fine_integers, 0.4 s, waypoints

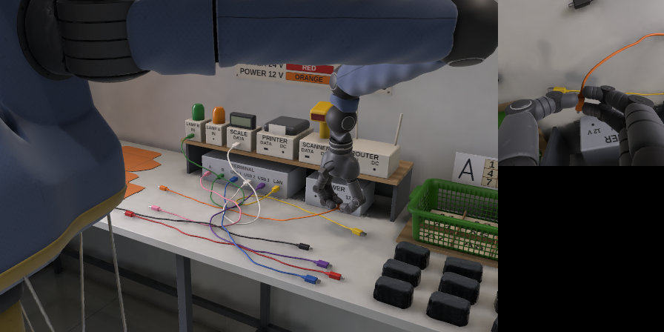R 700 -457 68, 12 -1 -99, 38 92 4, 5, tips 0 -16 158, 15 11 159, -15 12 160. Base. Camera -550 -763 662, 85 39 -35, 42 -91 0
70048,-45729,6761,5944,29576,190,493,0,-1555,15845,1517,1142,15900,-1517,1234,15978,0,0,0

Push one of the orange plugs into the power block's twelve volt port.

71297,-45425,6319,1669,30105,461,0,0,-233,15049,1517,282,15479,-1517,46,15377,-9,-2,0
